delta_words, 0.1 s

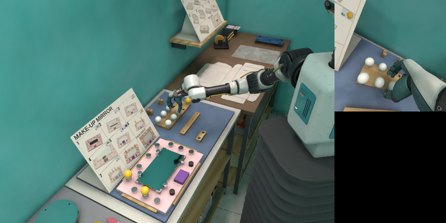R 16 912 1248, 1 100 -1, -71 1 70, 41, tips 15 19 125, 24 75 125, 6 75 125, -10 40 66, -21 39 60. Base. Camera 1024, -2 60 80, 100 3 0

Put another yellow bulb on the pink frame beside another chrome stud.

R right 25 down 4 away 50 cw 7 close 1t500500500i500500500m500501500r500500501l500500500 B500500500
